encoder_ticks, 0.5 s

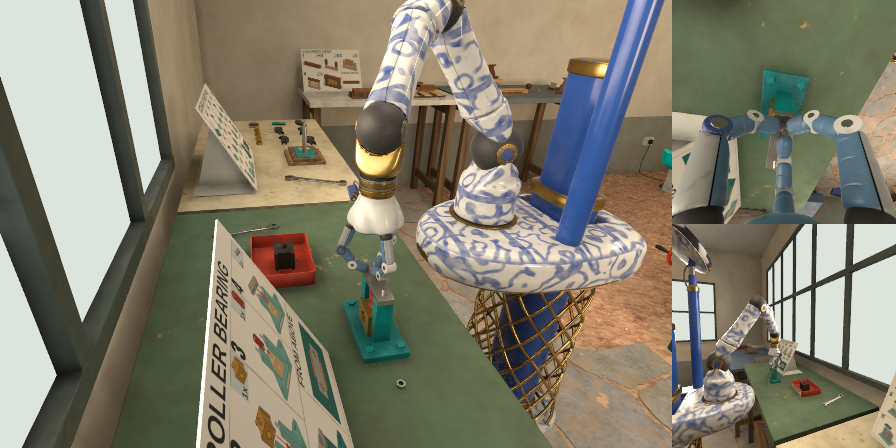R joints 7 30 49 109 -27 53 -103, 418 231 105, -1 1 -100, -93 36 1, 11, tips 0 -13 133, 11 6 133, -13 8 133. Torso joints 532. Base. Camera 624 802 508, -21 -86 -46, -97 22 2
2124,2388,2611,3293,1739,2655,873,11,0,-13,133,11,6,133,-13,8,133,532,0,0,2048

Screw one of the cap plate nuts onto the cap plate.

1990,2335,2431,3290,1858,2627,1517,0,0,-7,130,4,2,128,-5,3,128,532,0,0,2048
